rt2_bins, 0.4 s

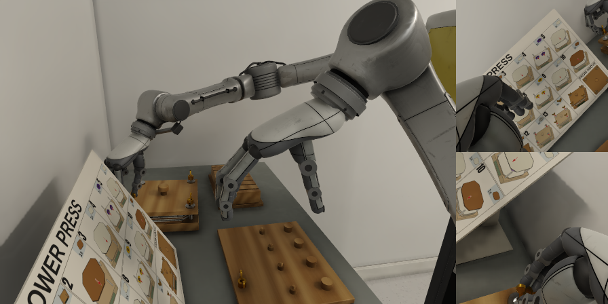R 809 -97 109, 0 0 -100, 68 73 0, 8, tips 17 39 134, 25 63 135, 7 64 135, -11 47 60. L 520 218 257, 0 0 -100, -100 0 0, 104, tips 9 10 133, 25 -112 135, 6 -113 135, -11 -113 131. Base. Camera 599 571 454, -5 -94 -33, -100 5 2

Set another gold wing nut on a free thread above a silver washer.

0 127 128 115 128 128 123 255 128 128 128 128 128 128 128 128 128 128 128 128 128 128 128 128 128 128 0 128 128 128 128 128 128 128 128 128 128 128 128 128 128 128
